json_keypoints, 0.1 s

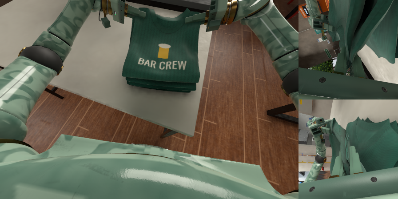R 694 -87 124, 9 94 -32, 46 -32 -83, 8. L 694 107 130, 12 -95 -30, 45 32 -83, 8. Base. Head 8 66. Camera 209 8 372, 40 6 -91, 14 -99 0
{"right": {"points": [683.4, -200.8, 161.6, 687.6, -83.0, 135.0, 700.2, -91.9, 112.1]}, "left": {"points": [679.7, 220.6, 165.8, 700.7, 111.6, 118.0, 688.0, 102.6, 141.2]}, "base": [0.0, 0.0, 0.000], "head": [0.141, 1.150]}

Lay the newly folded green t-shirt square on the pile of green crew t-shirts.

{"right": {"points": [690.1, -199.2, 150.1, 697.6, -82.7, 119.5, 706.9, -91.6, 98.2]}, "left": {"points": [686.8, 218.9, 154.8, 707.5, 111.3, 104.1, 698.4, 102.5, 125.4]}}
